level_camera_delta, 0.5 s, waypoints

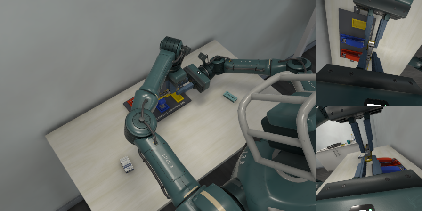R 60 996 788, -81 0 -58, -58 -1 81, 18. L 37 965 770, 2 100 1, 59 0 -81, 15. Base. Camera 1124, -1 81 58, 100 1 0

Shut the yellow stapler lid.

R500500500500500500495 L465491473530500458517 B500500500
